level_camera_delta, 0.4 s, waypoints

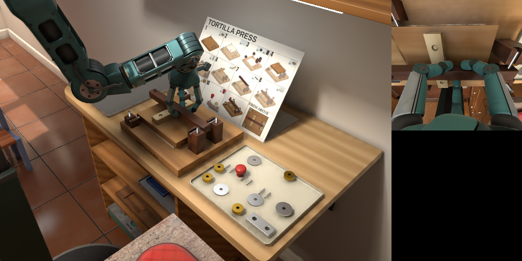R -47 620 917, -4 100 -3, 18 -2 -98, 28, tips 0 -18 150, 16 9 150, -26 15 154. Base. Camera 723, -1 61 79, 100 1 0

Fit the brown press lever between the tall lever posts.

R499500502500500500485t500505498i491495496m518490493 B500500500
